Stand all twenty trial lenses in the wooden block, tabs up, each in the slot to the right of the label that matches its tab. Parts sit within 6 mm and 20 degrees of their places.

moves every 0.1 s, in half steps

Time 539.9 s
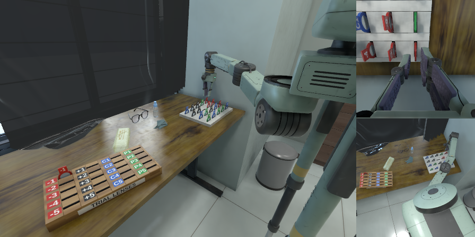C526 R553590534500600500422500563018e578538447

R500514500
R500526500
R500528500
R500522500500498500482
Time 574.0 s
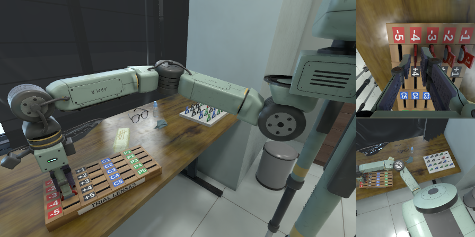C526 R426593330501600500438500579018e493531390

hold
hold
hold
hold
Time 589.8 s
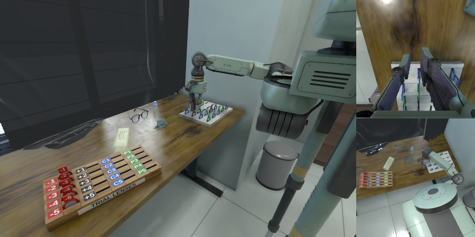C526 R526584455499600500423500563018e613537439

R562500587502498499500
R561500586
R563500585e525478482
R564500586e518476486
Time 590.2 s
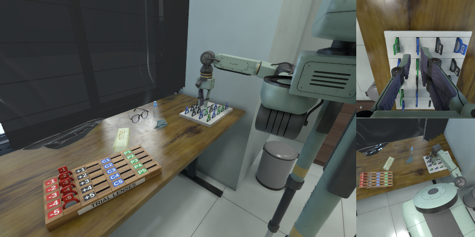C526 R540584474500600500422500563018e620537435

R561502586e511492492
R559506582
R551512571
R542516559
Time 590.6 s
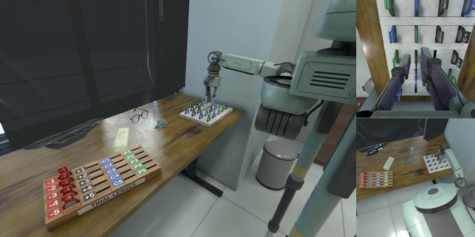C526 R552586491499600500422500563018e622537434

R527522538
R512522519
R504514507
hold
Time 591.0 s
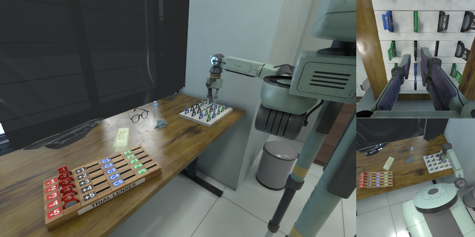C526 R555590495500600500422500563018e622539435

hold
R497512499
R498526501
R500528500
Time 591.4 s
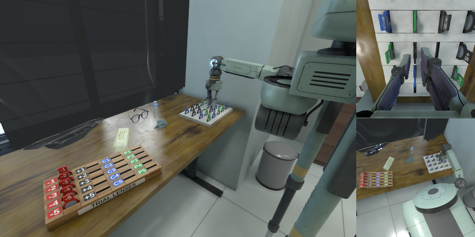C526 R555593495500600501422499563018e622540435

R500522500499500498482
R499514498
R499510498
R500504500
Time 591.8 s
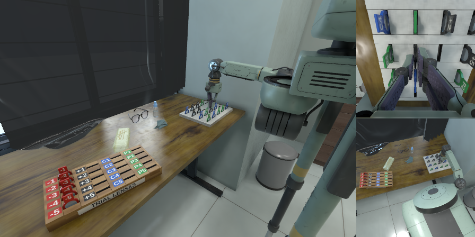C526 R555596494501600500422500563004e622542435

hold
hold
hold
hold
hold
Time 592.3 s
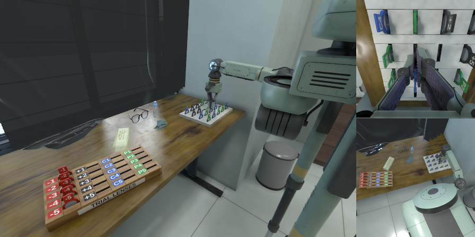C526 R555596495500600500422500563003e622542435

R500476500
R499450498
R492424489
R479412477
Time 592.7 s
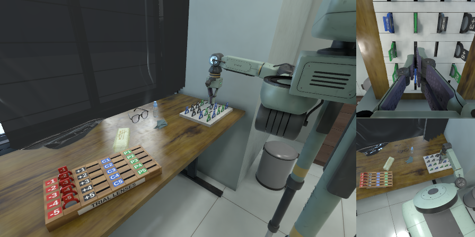C526 R554586494500600500422500563003e622537435

R457428457
R438452438
R430478426498502501500
R424492420
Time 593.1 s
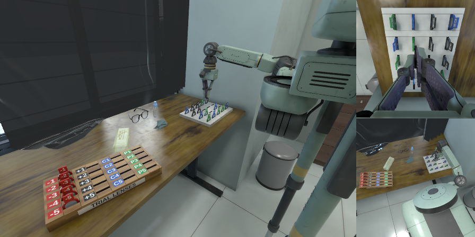C526 R542575481500600501423500563003e618530435

R424498420498502501500
R425500422500504500500
R424502420498506501500
R421502419498506501500
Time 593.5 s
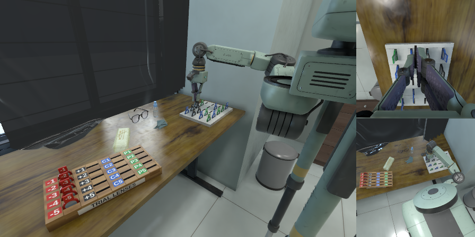C526 R525575463500600501424500565003e610527438

R422500421498506501500
R422500421500506500500
R424500420500506500500
R424500420498506501500
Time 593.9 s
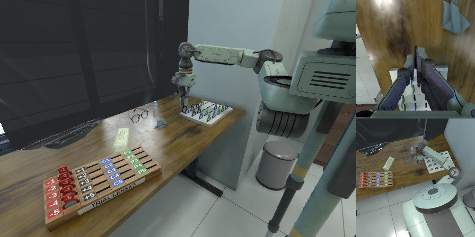C526 R508575446501600501428500569003e597524441

R423500418498506501500
R425500422499508503500
R424500425499508503500
R425500422500506500500
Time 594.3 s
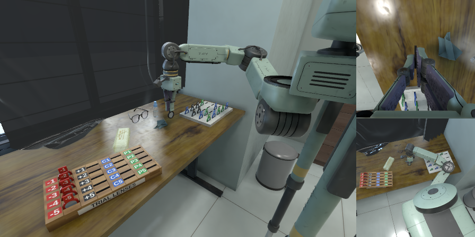C526 R491575428500600500431500573003e580520443

R421500419500506500500
R421500419501508502500
R425500422498506501500
R425500422498504501500e404512485
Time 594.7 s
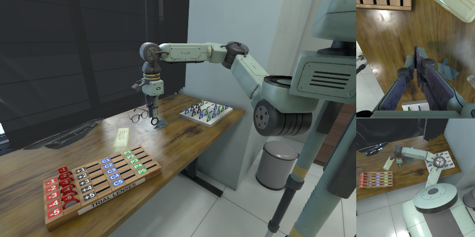C526 R474575410501600500435501576003e559517440

R425500422501504502500e403526483
R425500422501504502500e405518473
R425500422e410502462
R426500424498502501500
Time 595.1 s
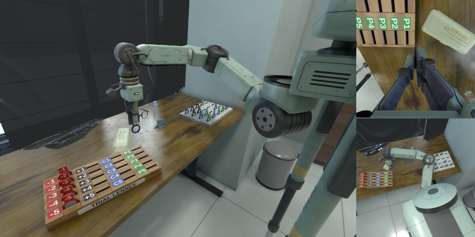C526 R457575393501600500437500578003e537520434

R422500421
R425500422501502502500
R424500420
R427502425
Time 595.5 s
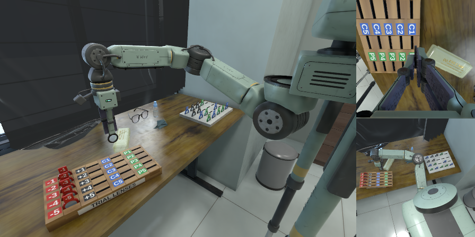C526 R440575376501600500438501579003e518520421

R433506433
R444510446
R463512463
R477514478
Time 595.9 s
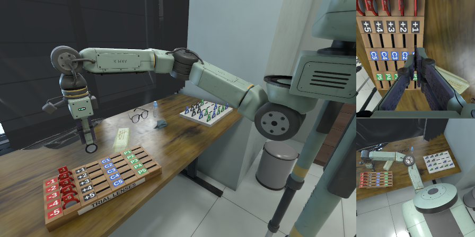C526 R428577363501600500438500579003e506523408

R491508491
R497502499
hold
hold
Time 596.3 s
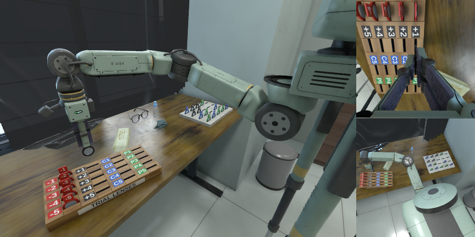C526 R427578362500600500438500579003e505523407

R500520500
R500540500
R501548502
R501544502
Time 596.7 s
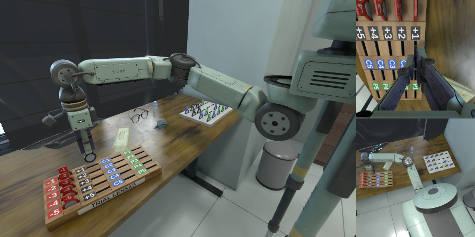C526 R427586362500600500438500579003e504527408

R500538500
R500532500
R500524500
R500516500500500500512
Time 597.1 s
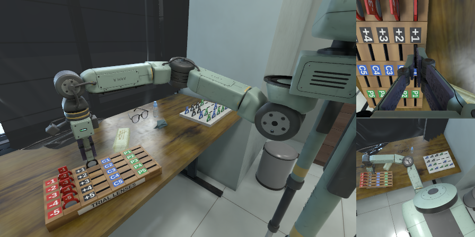C526 R427592362500600500438500579003e504530409

R500510500
hold
hold
R500500500
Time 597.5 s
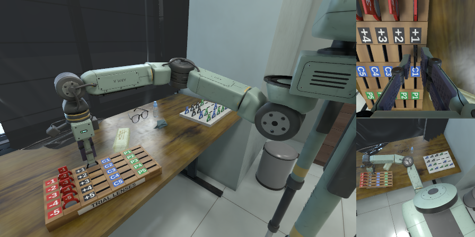C526 R427593362500600500438500579018e504531409

hold
hold
hold
hold
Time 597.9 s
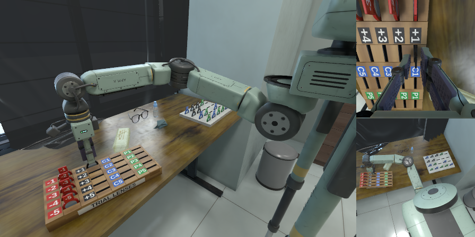C526 R427593362500600500438500579018e504531409

hold
hold
hold
hold
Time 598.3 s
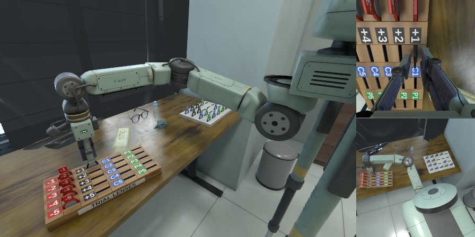C526 R427593362500600500438500579018e504531409

R501496502
R505478506
R513460516
R535460540
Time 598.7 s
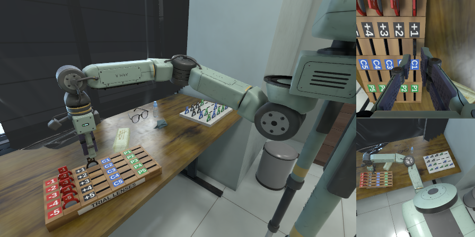C526 R429588365500600500438500579018e506528411

R555472566
R567484580498498501500
R572494584
R571498583499498498500
